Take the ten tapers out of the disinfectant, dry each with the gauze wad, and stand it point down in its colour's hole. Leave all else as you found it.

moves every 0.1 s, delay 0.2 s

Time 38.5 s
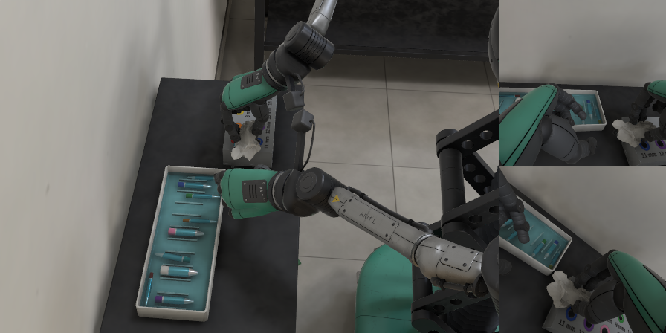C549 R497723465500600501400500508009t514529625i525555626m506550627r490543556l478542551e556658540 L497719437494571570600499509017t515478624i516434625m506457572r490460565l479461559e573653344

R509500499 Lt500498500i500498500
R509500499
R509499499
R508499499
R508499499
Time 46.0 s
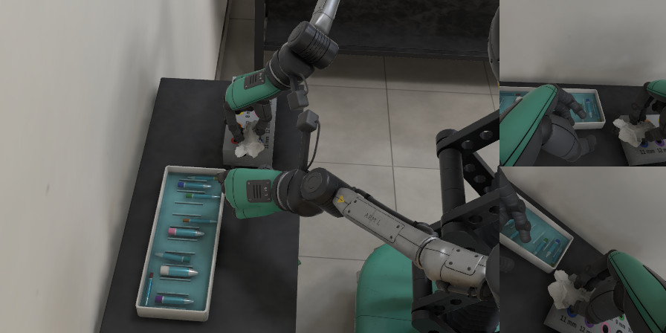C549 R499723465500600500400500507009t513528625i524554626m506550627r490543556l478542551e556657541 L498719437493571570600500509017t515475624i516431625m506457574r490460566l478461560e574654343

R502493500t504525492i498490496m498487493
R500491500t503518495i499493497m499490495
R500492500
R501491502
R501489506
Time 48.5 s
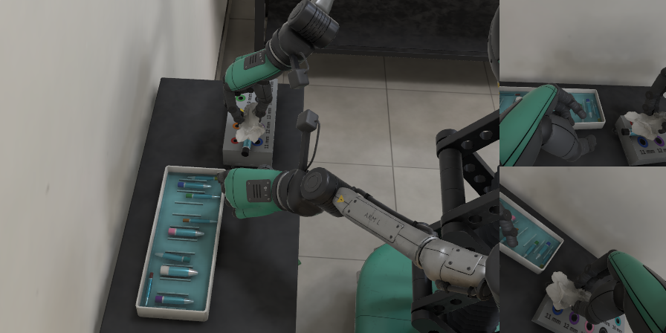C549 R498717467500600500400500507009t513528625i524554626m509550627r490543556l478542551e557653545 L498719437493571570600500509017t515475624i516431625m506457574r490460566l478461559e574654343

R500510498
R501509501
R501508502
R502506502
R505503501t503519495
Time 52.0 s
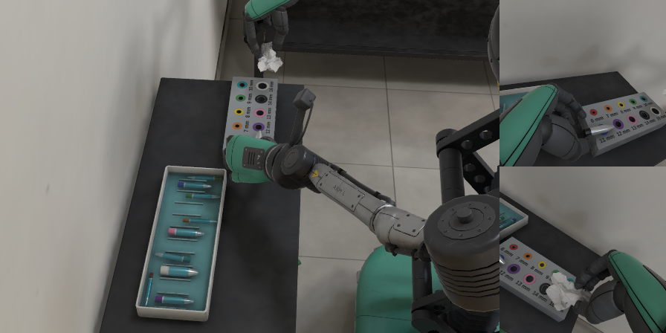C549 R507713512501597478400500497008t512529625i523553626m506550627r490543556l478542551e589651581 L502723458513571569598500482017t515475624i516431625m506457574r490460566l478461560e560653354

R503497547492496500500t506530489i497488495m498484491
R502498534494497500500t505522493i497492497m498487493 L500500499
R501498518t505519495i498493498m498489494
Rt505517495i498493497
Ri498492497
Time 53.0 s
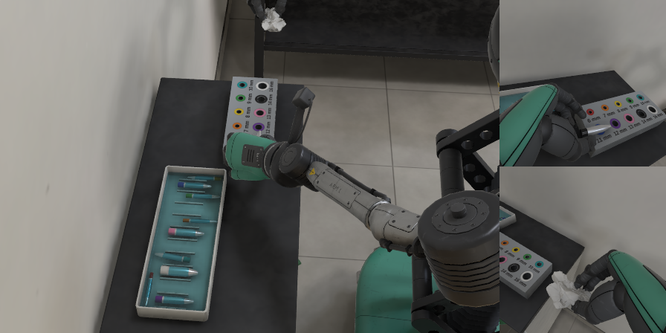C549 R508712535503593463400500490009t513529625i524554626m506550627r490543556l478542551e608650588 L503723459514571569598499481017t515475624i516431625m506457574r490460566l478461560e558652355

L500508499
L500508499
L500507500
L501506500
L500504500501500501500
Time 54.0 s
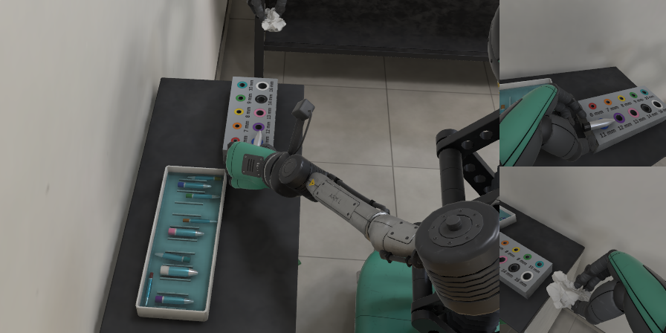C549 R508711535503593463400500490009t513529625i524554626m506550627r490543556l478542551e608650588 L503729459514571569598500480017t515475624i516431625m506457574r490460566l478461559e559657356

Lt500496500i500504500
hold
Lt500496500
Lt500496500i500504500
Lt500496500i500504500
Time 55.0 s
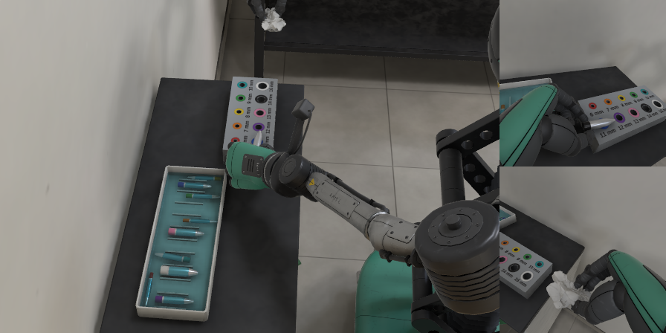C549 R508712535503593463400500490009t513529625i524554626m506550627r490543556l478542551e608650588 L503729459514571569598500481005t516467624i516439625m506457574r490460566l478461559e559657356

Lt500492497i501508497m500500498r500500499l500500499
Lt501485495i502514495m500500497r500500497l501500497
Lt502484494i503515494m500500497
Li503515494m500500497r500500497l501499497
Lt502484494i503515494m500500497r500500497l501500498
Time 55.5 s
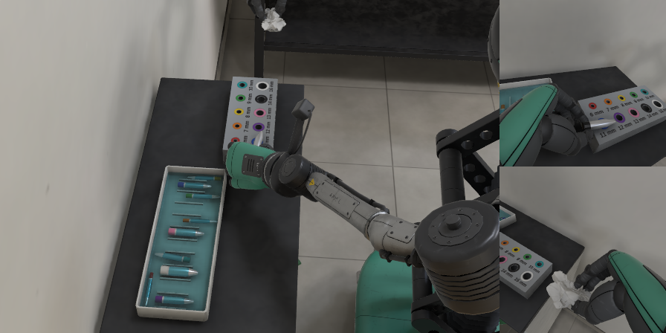C549 R508712535503593463400500490009t513529625i524554626m506550627r490543556l478542551e608650588 L503729459514571569598500481001t515465624i516442625m506456572r490460564l479461558e559657356

Lt502489497i501510497m500500497l500500498
Lt501494499i500506499m500500497r500500497l500500498
Li500506498m500500497l500500498
Lm500500497r500499497l500499498
Lt502493498m500500497l500499498
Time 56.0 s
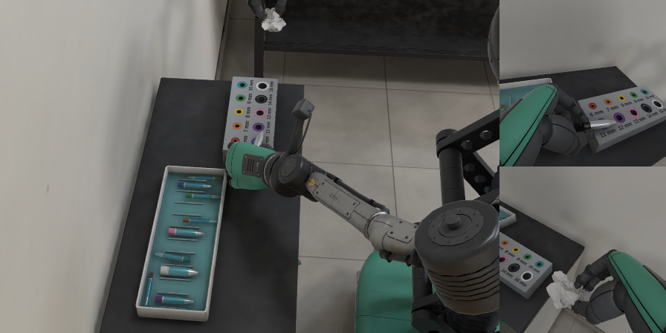C549 R508712535503593463400500490009t513529625i524554626m506550627r490543556l478542551e608650588 L503729459514571569598500481002t515465624i516441626m506456567r490460560l479460554e559657356

hold
L500499500m500499498r499499499l500499499
L500498500
L500495500
L501491499
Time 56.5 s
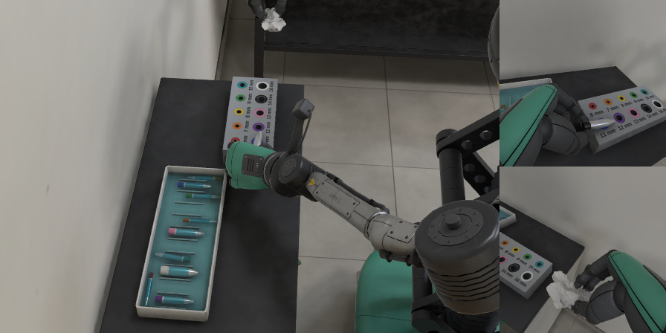C549 R508712535503593463400500490009t513529625i524554626m506550627r490543556l478542551e608650588 L503729459514571569598500481002t515466624i516441625m506455564r490459557l478459552e559657356

L501486500499501500500
R501500500 L500482502497502501500
L500479505491505503500
L501479508483510505500t501491497i501508497r500499499
Re500500500 L501479510475514509500t502489497i502510497e480441531
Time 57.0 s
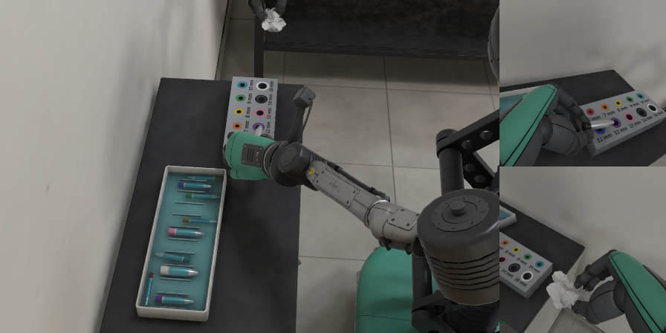C549 R508712535503593463400500490009t513529625i524554626m506550627r490543556l478542551e608650588 L503723459514573567598500479003t515466624i516441625m506455563r490459557l478458552e558652355

R500500501499500500500 L501481510470516512500t502488496i502511496r500499499e484451533
L503483510469517514500t502486496i502513496e488466530
Re499497500 L504483510469517516500t502485495i502515495e490479525
R500499499 L505485510470517518500t502484494i502515494e490490523
L506488510472517519500r500499500e490490526
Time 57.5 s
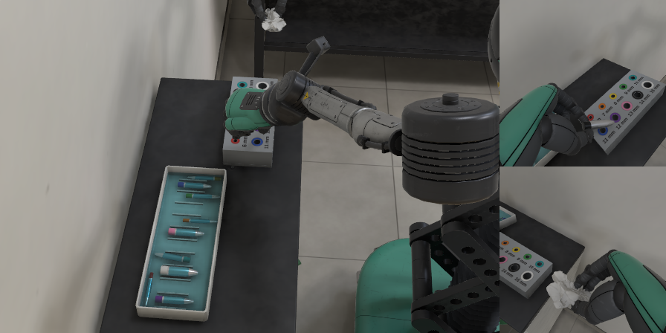C549 R509712535504593462400500490009t513529625i524554626m506550627r490543556l478542551e608650588 L503714462509597523589503454002t516465624i516441625m506455563r490458556l478458551e550629368

L505492510474517521500l500500499e491486529
L505493510476517523500e493483531
L506496508477517525500e492495526
L506497507479517526500e492503521
L506497511484518525500
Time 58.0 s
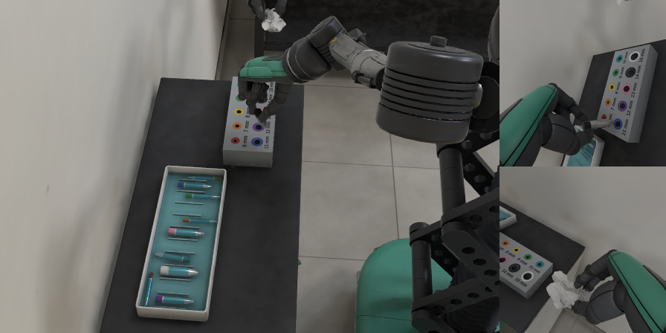C549 R508712535503593462400500490009t513529625i524554626m506550627r490543556l478542551e608650588 L504709465471593478569504428001t516465624i516442625m506455563r490457556l478458551e545622382

L507499517488520520500
L508500527493523513500
L510501536497526507500e497501511
L510502541500528502500e498501509
L510502542501528500500e498501508
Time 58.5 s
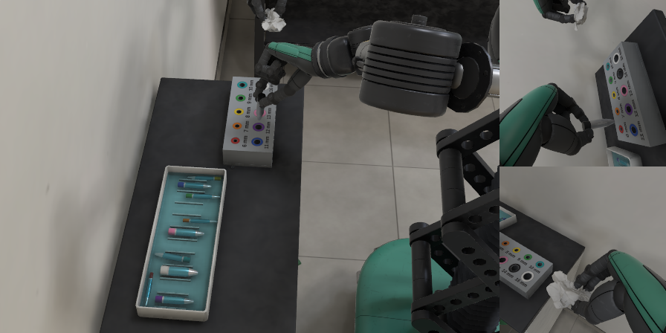C549 R508712535503593462400500490009t513529625i524554626m506550627r490543556l478542551e608650588 L506707474433571478536506407001t516465624i516442625m506455563r490457556l478458551e542623392

L508503537501525499500
L506505529501520500500
L504510519501513499500
L502514509501506499500
L500513502
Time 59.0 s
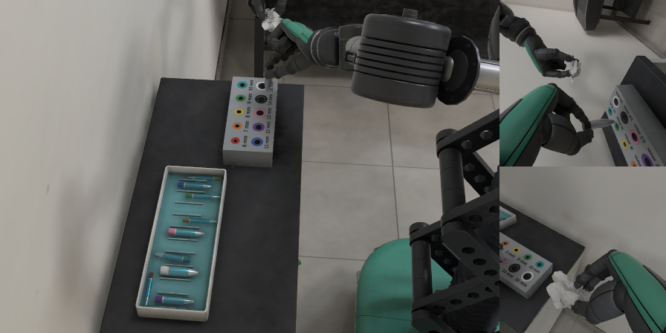C549 R508712535503593462400500490009t513529625i524554626m506550627r490543556l478542551e608650588 L510710494429570508495506400001t516465624i516442625m506455563r490457556l478458551e541624397

L500510499
L500506499
hold
hold
hold
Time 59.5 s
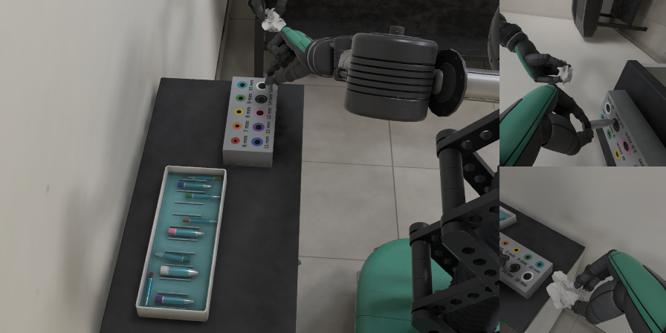C549 R508712535503593462400500490009t513529625i524554626m506550627r490543556l478542551e608650588 L510715495430570510492506401001t516465624i516442625m506455563r490457556l478458551e539630398

L499499500499500499500
L497499500498501498500
L496499500497501497500
L495500500497500497500
L495500500497500497500
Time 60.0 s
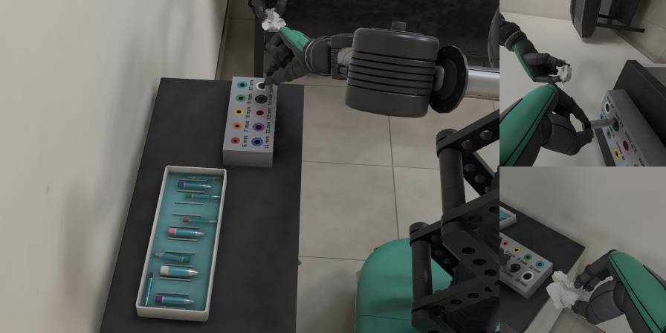C549 R508712535503593462400500490009t513529625i524554626m506550627r490543556l478542551e608650588 L510715495431572509491505400001t516465624i516442625m506455563r490457556l478458551e539629398

L495500501498500497500
L495500501
L497502501
L497503502
L497503502
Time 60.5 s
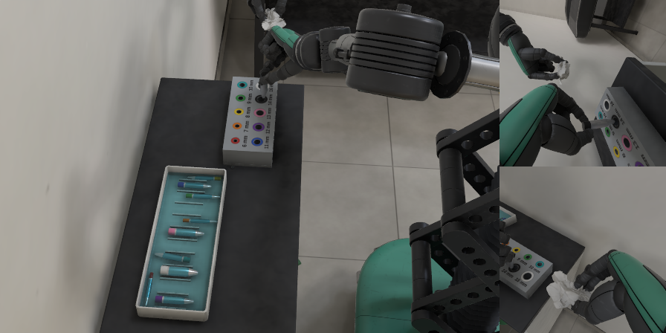C549 R508712535503593462400500490009t513529625i524554626m506550627r490543556l478542551e608650588 L507716495434575507492501400001t516465624i516442625m506455563r490457556l478458551e540626401

L497503502
L498503501
L500503500
L501504499
L501505499
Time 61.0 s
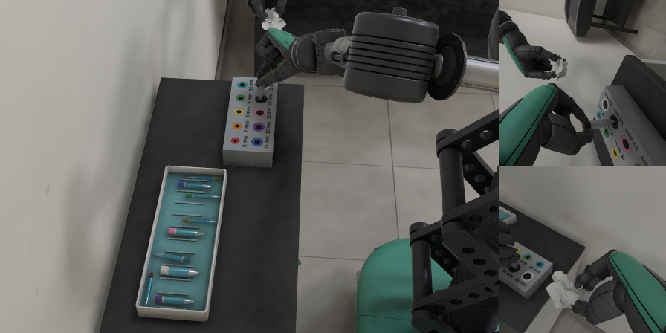C549 R508712535503593462400500490009t513529625i524554626m506550627r490543556l478542551e608650588 L506717496434575507491501400001t516465624i516442625m506455563r490457556l478458551e539628402

L501505499
L501505499e499503501
L501505500e499503502
L501505500e498504502
L501507500e499505501
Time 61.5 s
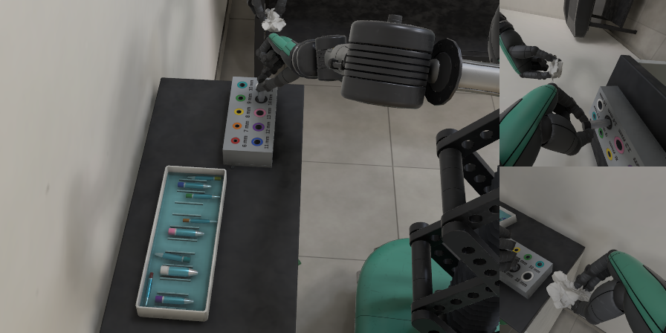C549 R508712535503593462400500490009t513529625i524554626m506550627r490543556l478542551e608649588 L506720496434575507491501400001t516465624i516442625m506455563r490457556l478458551e539630402

L500506499
L499505500
L500505500
L501505500
L500505499
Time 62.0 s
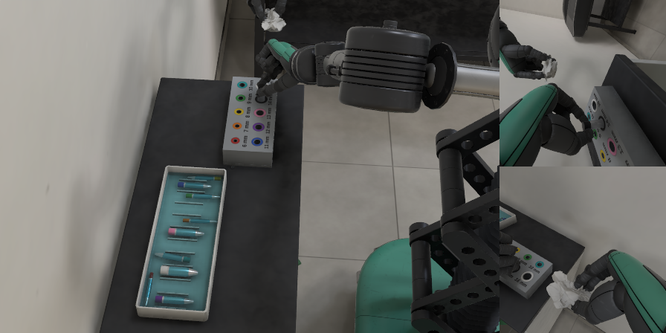C549 R508712535503593462400500490009t513529625i524554626m506550627r490543556l478542551e608650588 L506723496434575507491502400001t516465624i516442625m506455563r490457556l478458551e538632403

L500504499
L500501500
hold
hold
hold
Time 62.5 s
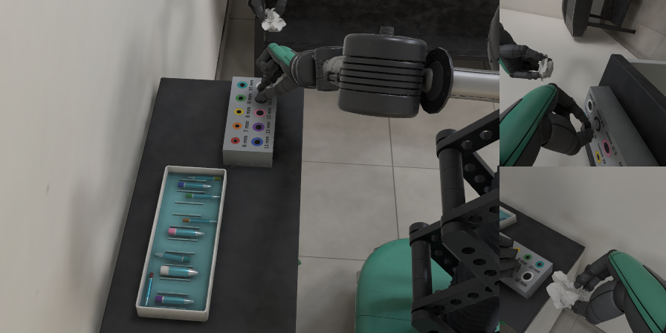C549 R508712535503593462400500490009t513529625i524554626m506550627r490543556l478542551e608650588 L506725496434575507491502400001t516465624i516442625m506455563r490457556l478458551e538634403

hold
Lt501490497i502510497
L500500500t500498499i500502499
Lt500501500i500499500
Lt500501500i500499500
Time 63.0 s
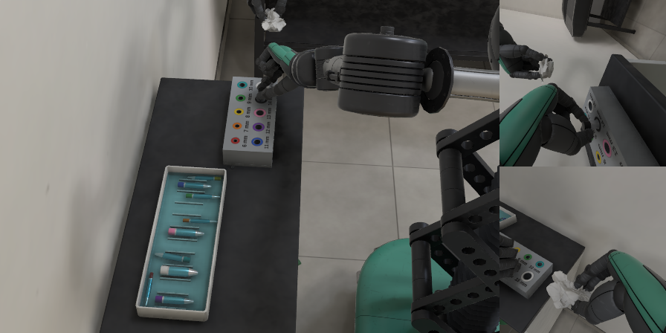C549 R508712535503593462400500490009t513529625i524554626m506550627r490543556l478542551e608650588 L506725496434575507491502400002t516465624i516441625m506455563r490457556l478458551e538634403

Lt500501500i500498500
Lt500502500i499498500
Lt500504500i499496500
Lt500504500m500500502r500501502l500501501
Lt500503500m500499504r500500504l501502505
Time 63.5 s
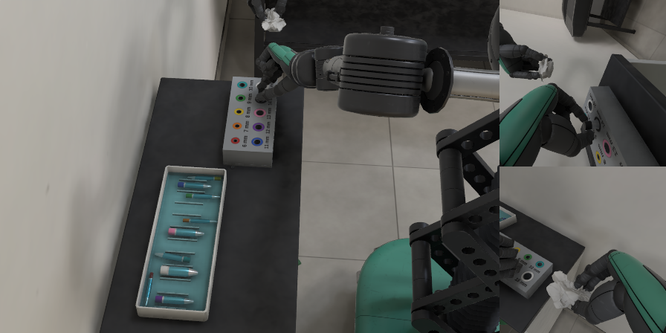C549 R508712535503593462400500490009t513529625i524554626m506550627r490543556l478542551e608650588 L506725496434575507491502400006t515468624i515438625m506455563r490457556l478458551e538634403

Lt500502500i500499500m500500505r500501504l501501504
L500498500i500499500m500501507l501502504
L500493500m500501504r500503504l500501504
L501486500r500502505
L502479500m500500502l500499503
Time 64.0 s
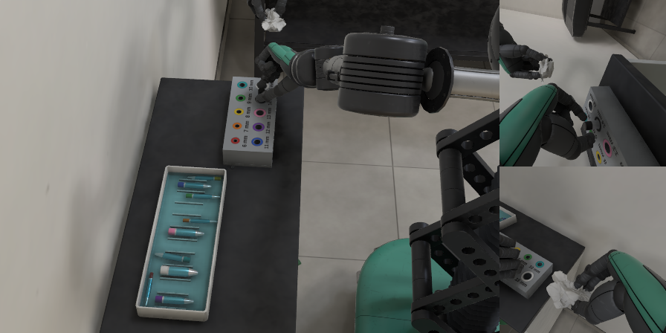C549 R508712535503593462400500490009t513529625i524554626m506550627r490543556l478542551e608650588 L506725496434575507491502400011t515472624i515434625m507456570r490458561l479461555e538634403

L504476500l501500502
L505476499m500500502r500500501
L505480499m500500502r500500501
L503488500
hold
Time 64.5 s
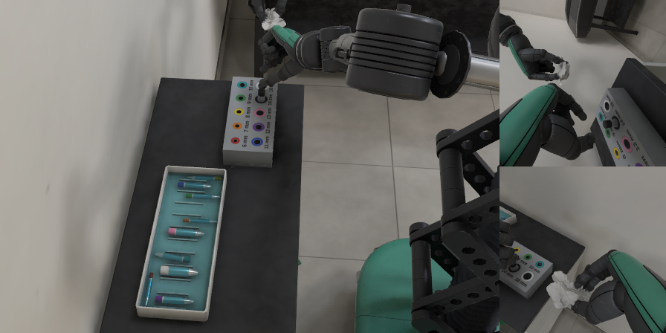C549 R508712535503593462400500490009t513529625i524554626m506550627r490543556l478542551e608650588 L508714495434575507491502400012t515472624i515434625m507456573r490460566l479461560e540626402

hold
hold
L496500493500496498500t500505500i500496500e502494501
L492501485500490495500t500511500i500490500e503491498
L486502474500483492500t500515500i500485500e503493493
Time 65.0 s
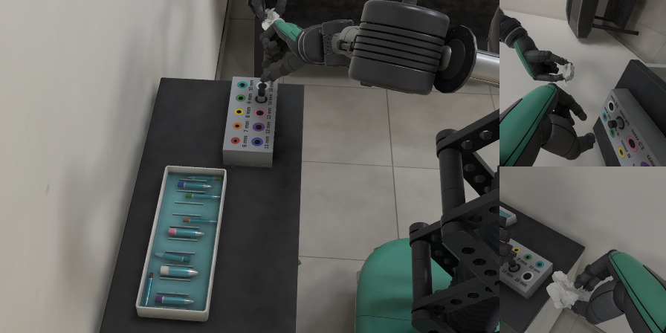C549 R508712535503593462400500490009t513529625i524554626m506550627r490543556l478542551e608650588 L508713496434575507492501400012t515472624i515434625m507456574r490460566l479461560e541623402

L481503465501477489500t500516500i500484500e501503482
L476504457502473488500e500513470
L475504453503471487500e501520463
L474503452504470486500e503524460
L474501452506470487500
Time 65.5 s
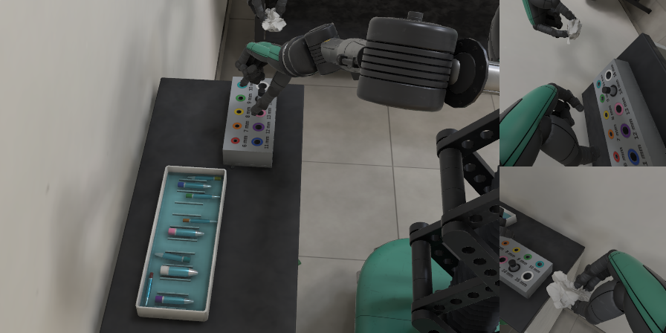C549 R509712535503593462400500490009t513529625i524554626m506550627r490543556l478542551e608649588 L499715478450585486529502404041t515491624i515415625m507456574r490460566l479461560e542623394

L474499451507470488500
L475499451508469489500
L475502451509470490500e509506477
L475505452510471492500e509506479
L475511452511471493500e508510482
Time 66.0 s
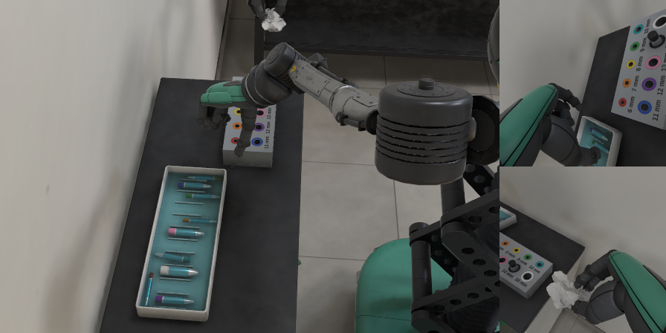C549 R508712535503593462400500490009t513529625i524554626m506550627r490543556l478542551e608650588 L487715453481596479575501434042t515492624i515414625m507456574r490460566l479461560e545631377

L477517453511472494500e507515483
L479522456510474496500e507517484
L481521461509477498500e505515489
L486516470507482499500
L491510480505488499500
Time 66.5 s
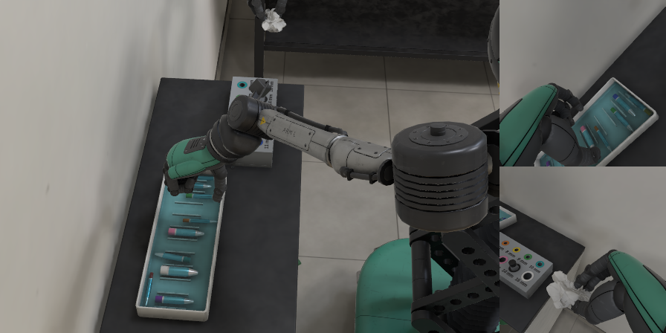C549 R508712535503593462400500490009t513529625i524554626m506550627r490543556l478542551e608650588 L476724430499600493597500477042t515492624i515414625m507456574r490460566l479461560e549637367

L496506490503494500500
hold
L500500500
hold
L501501500
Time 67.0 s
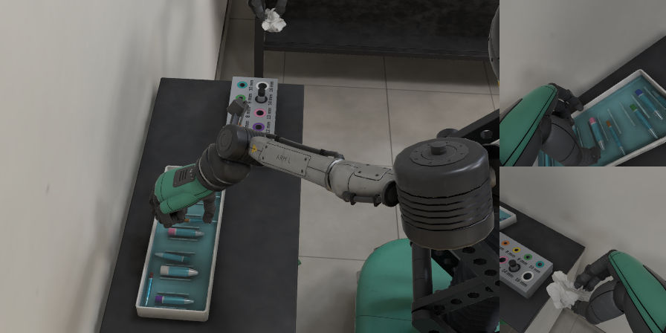C549 R508712535503593462400500490009t513529625i524554626m506550627r490543556l478542551e608649588 L473727423500600500600500492042t515492624i515414625m507456574r490460566l479461560e550641365

L502505499500501501500
L503510497500501503500
L503513497e502512496
L502513499e502514496
L500513499
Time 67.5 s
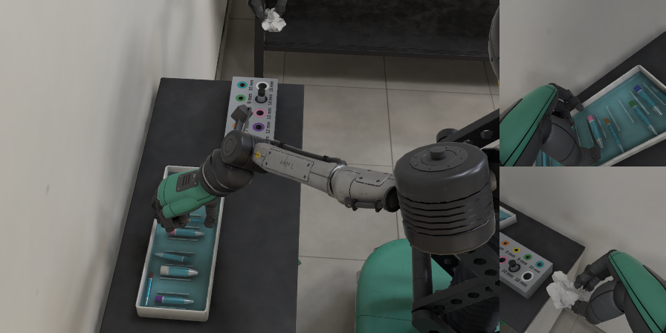C549 R508712535503593462400500490009t513529625i524554626m506550627r490543556l478542551e608649588 L473730422497600500600503491042t515492624i515414625m507456574r490460566l479461560e551642364

L500511500
L500507501500500501500
L500505500
L500503499
hold
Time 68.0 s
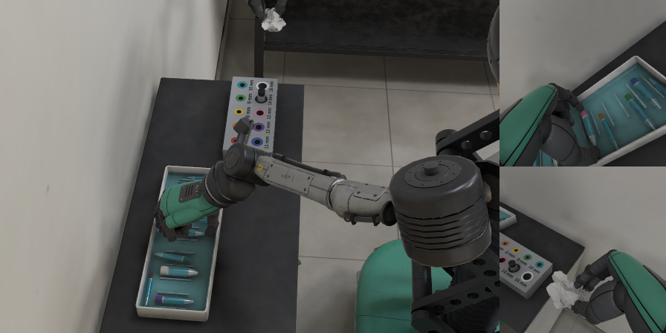C549 R508712535503593462400500490009t513529625i524554626m506550627r490543556l478542551e608650588 L474736422497600500600503491041t515492624i515414625m507456574r490460566l479461560e551647364

hold
L501502500
hold
Lt500501501
L501500499
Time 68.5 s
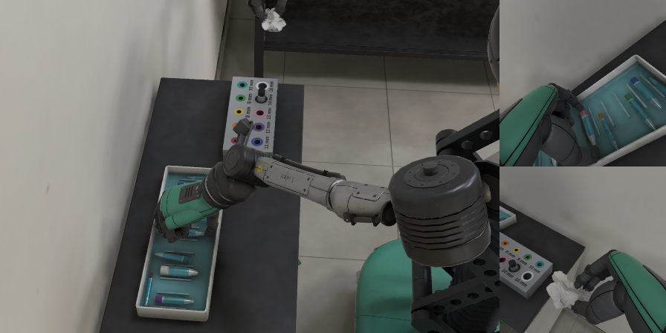C549 R508712535503593462400500490009t513529625i524554626m506550627r490543556l478542551e608650588 L473736422497600500600503491041t515491624i515414625m507456574r490460566l479461560e551648364

Lt500502500
Lt500502500
L500500500
Lt499503500
hold
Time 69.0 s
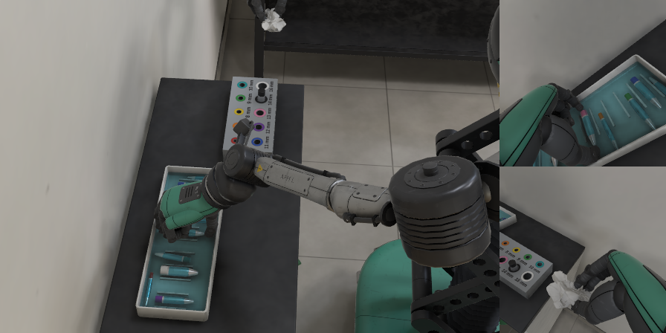C549 R508712535503593462400500490009t513529625i524554626m506550627r490543556l478542551e608650588 L474736422497600500600503491041t515491625i515414625m507456574r490460566l479461560e551648364

hold
Lt500502499
L500500500
hold
Lt499503499
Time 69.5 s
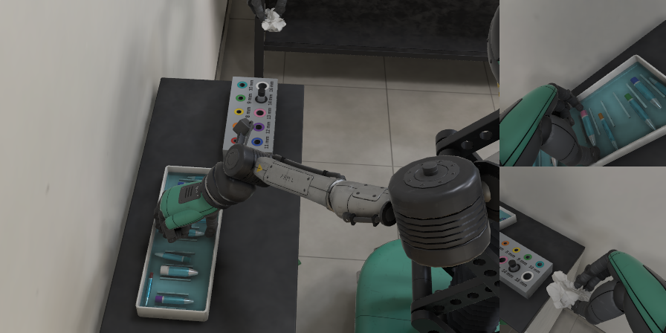C549 R508712535503593462400500490009t513529625i524554626m506550627r490543556l478542551e608650588 L473736422497600500600503491041t515491625i515414625m507456574r490460566l479461560e551648364

L500501500
hold
L501501499
L501500500t500503500
hold
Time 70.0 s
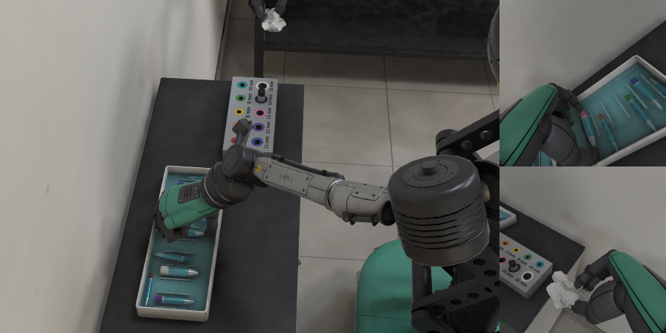C549 R508712535503593462400500490009t513529625i524554626m506550627r490543556l478542551e608650588 L473736422497600500600503491042t515492624i515414625m507456574r490460566l479461560e550648364

hold
Lt500503501
hold
hold
L501500499t500501500i500502500
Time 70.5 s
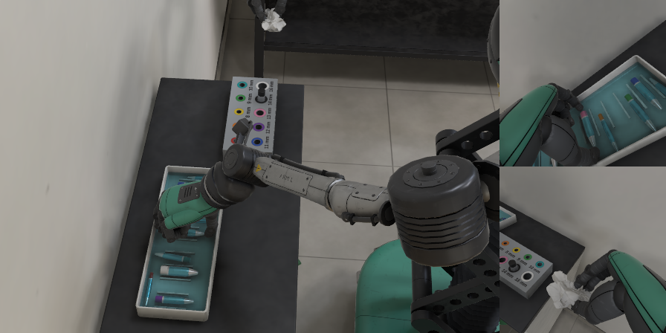C549 R508712535503593462400500490009t513529625i524554626m506550627r490543556l478542551e608650588 L473736422497600500600503491043t515493624i515414625m507456574r490460566l479461560e550648364

L500499499t501494500i500507500m500500499r500500499l500499499
Lt501488499i501513499m500500497r500500497l500500498
Lt501482498i501517498l501500497
Lt500501500i500497500m500500502r500500501l500500501
Lt500504500i500494501
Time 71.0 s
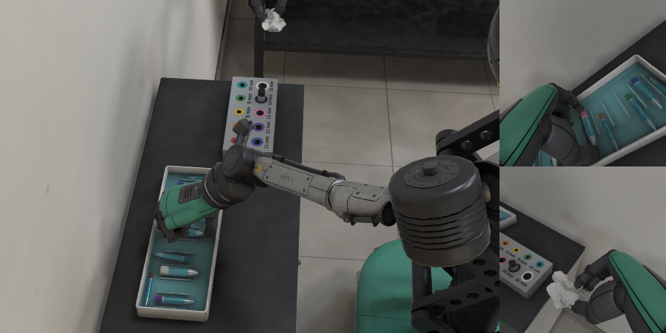C549 R508712535503593462400500490009t513529625i524554626m506550627r490543556l478542551e608650588 L473736422497600500600503491036t515489625i515419625m507456572r490460564l479461558e550648364

Lt500510500i499488501
Lt500504500i500496500
Lt500501500i500500499
Li500502500
Lt500499500i500501500
